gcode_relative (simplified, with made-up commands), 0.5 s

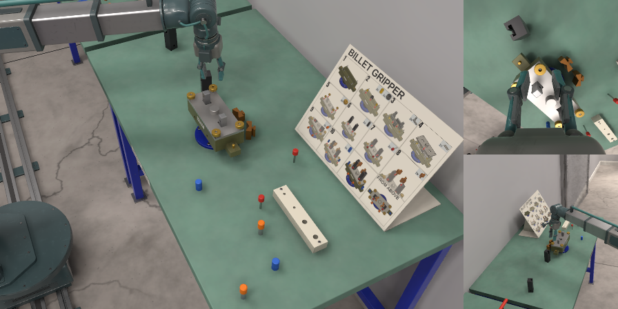R 750 -281 160, 14 10 -99, 78 -62 4, 38. Base. Camera 273 -1321 1027, 32 61 -73, 89 -46 0

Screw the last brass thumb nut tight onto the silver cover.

G91 G1 X0.4 Y0.8 Z-2.6 A-6.3 B3.5 C50.3 S37.9
